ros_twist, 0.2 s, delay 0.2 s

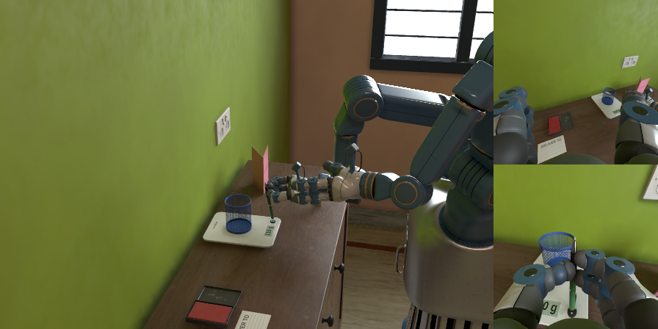R 590 -87 928, 97 16 -17, 16 -99 0, 0, tips 0 -12 108, 16 8 111, -15 8 112. L 394 301 1191, 94 -32 -14, -32 -95 2, 115, tips 0 72 116, 15 -71 117, -15 -71 117. Camera 227 1443 1790, 25 -86 -44, -96 -26 -3

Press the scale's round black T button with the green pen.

right_twist: {linear: {x: 0.002, y: -0.001, z: -0.002}, angular: {x: 0.00, y: 0.00, z: 0.00}}
right_gripper: {position: 0.000}
right_thumb: {thumb_x: 0.000, thumb_y: 0.000, thumb_z: 0.000}
right_index: {index_x: 0.000, index_y: 0.000, index_z: 0.000}
right_middle: {middle_x: 0.000, middle_y: 0.000, middle_z: 0.000}
left_twist: {linear: {x: 0.000, y: 0.000, z: 0.000}, angular: {x: 0.00, y: 0.00, z: 0.00}}
left_gripper: {position: 0.115}
left_thumb: {thumb_x: 0.000, thumb_y: 0.000, thumb_z: 0.000}
left_index: {index_x: 0.000, index_y: 0.000, index_z: 0.000}
left_middle: {middle_x: 0.000, middle_y: 0.000, middle_z: 0.000}
